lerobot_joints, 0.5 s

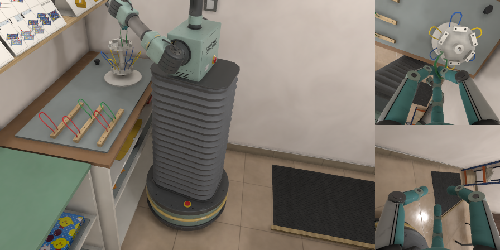R joints 19 26 -131 63 -134 72 72, -90 -395 468, -63 -53 -57, -78 42 47, 45, tips 0 -31 147, 27 15 146, -27 16 147. L joints 115 -13 -93 54 -112 124 -3, 500 -126 1136, 4 6 -100, 88 -47 1, 0, tips 0 7 147, 6 -4 147, -6 -4 147. Torso joints 358. Base. Camera -494 1366 1781, 29 -75 -60, -92 -39 5
{"right_j1.pos": 19.3, "right_j2.pos": 26.4, "right_j3.pos": -131.4, "right_j4.pos": 63.4, "right_j5.pos": -134.2, "right_j6.pos": 72.2, "right_j7.pos": 71.8, "right_grip.pos": 32, "right_thumb_x.pos": 0.0, "right_thumb_y.pos": -30.6, "right_thumb_z.pos": 147.0, "right_index_x.pos": 26.7, "right_index_y.pos": 15.3, "right_index_z.pos": 146.4, "right_middle_x.pos": -26.5, "right_middle_y.pos": 15.8, "right_middle_z.pos": 146.9, "left_j1.pos": 114.7, "left_j2.pos": -13.0, "left_j3.pos": -92.9, "left_j4.pos": 54.2, "left_j5.pos": -112.4, "left_j6.pos": 123.6, "left_j7.pos": -3.3, "left_grip.pos": 0, "left_thumb_x.pos": 0.0, "left_thumb_y.pos": 6.6, "left_thumb_z.pos": 146.9, "left_index_x.pos": 6.1, "left_index_y.pos": -3.9, "left_index_z.pos": 146.6, "left_middle_x.pos": -6.3, "left_middle_y.pos": -4.0, "left_middle_z.pos": 146.6, "t1.pos": 357.7, "forward.pos": 0.0, "left.pos": 0.0, "turn_left.pos": 0.0}

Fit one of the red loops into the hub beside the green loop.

{"right_j1.pos": 19.3, "right_j2.pos": 26.4, "right_j3.pos": -131.4, "right_j4.pos": 63.4, "right_j5.pos": -134.1, "right_j6.pos": 72.2, "right_j7.pos": 71.8, "right_grip.pos": 32, "right_thumb_x.pos": 0.0, "right_thumb_y.pos": -30.6, "right_thumb_z.pos": 147.0, "right_index_x.pos": 26.4, "right_index_y.pos": 15.6, "right_index_z.pos": 146.0, "right_middle_x.pos": -27.0, "right_middle_y.pos": 16.1, "right_middle_z.pos": 146.5, "left_j1.pos": 113.2, "left_j2.pos": -7.9, "left_j3.pos": -89.7, "left_j4.pos": 68.7, "left_j5.pos": -112.9, "left_j6.pos": 121.9, "left_j7.pos": 7.4, "left_grip.pos": 0, "left_thumb_x.pos": 0.0, "left_thumb_y.pos": 1.2, "left_thumb_z.pos": 144.2, "left_index_x.pos": -1.3, "left_index_y.pos": 0.4, "left_index_z.pos": 142.5, "left_middle_x.pos": 1.1, "left_middle_y.pos": 0.4, "left_middle_z.pos": 142.5, "t1.pos": 357.7, "forward.pos": 0.0, "left.pos": 0.0, "turn_left.pos": 0.0}
